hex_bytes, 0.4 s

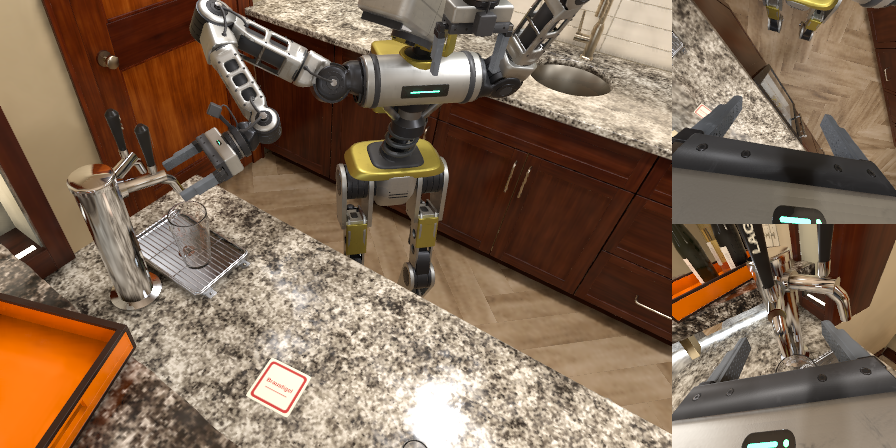R -292 617 757, -81 31 -50, -52 0 85, 100. L 266 416 879, 0 100 0, 99 0 17, 110. Camera 881, 3 69 72, 100 -4 0

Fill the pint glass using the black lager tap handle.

C2E7DC788800800800185800800800800800800000
